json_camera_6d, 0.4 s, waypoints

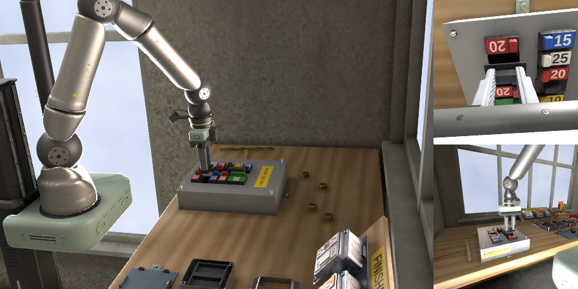R -33 57 1514, 9 93 36, 26 -37 89, 27. Camera 703, -7 -93 -36
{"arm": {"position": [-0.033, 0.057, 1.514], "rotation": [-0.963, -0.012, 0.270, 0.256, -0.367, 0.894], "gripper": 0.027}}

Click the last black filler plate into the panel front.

{"arm": {"position": [-0.037, 0.060, 1.513], "rotation": [-0.963, -0.017, 0.270, 0.257, -0.367, 0.894], "gripper": 0.000}}
